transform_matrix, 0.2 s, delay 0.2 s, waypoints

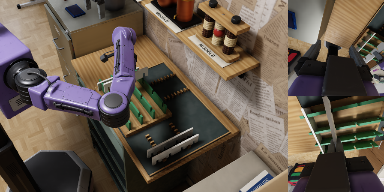R 445 -275 140, 0 0 -100, -23 -97 0, 7. L 537 40 284, 0 0 -100, 0 -100 0, 94. Base. Camera -134 -987 1019, 47 49 -74, 72 -69 0
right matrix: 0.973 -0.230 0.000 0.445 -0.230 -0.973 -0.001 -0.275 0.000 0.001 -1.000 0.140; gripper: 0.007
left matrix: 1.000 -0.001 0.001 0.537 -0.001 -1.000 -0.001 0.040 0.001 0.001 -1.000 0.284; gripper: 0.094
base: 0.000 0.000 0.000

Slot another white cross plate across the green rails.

right matrix: 0.973 -0.230 -0.005 0.445 -0.230 -0.973 0.001 -0.275 -0.006 0.000 -1.000 0.126; gripper: 0.000
left matrix: 1.000 0.000 0.001 0.537 0.000 -1.000 -0.001 0.040 0.001 0.001 -1.000 0.284
